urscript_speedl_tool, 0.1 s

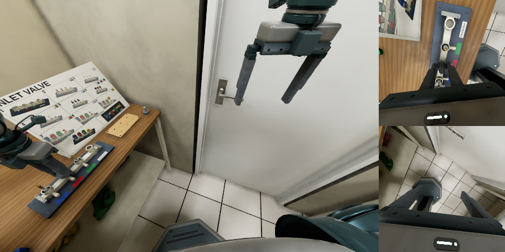R 204 199 299, 0 100 0, 100 0 6, 128. L -477 459 203, 0 100 0, 100 0 -3, 34. Base. Camera 514, 0 72 70, 100 0 0

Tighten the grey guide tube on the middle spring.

speedl(in_tool([0.000, 0.000, 0.000, 0.00, 0.00, 0.00]), a=5) # right
rq_move(0) # right
speedl(in_tool([0.000, 0.000, 0.000, 0.03, -0.01, 0.04]), a=5) # left
rq_move(207) # left
set_base([0.000, 0.000, 0.00])
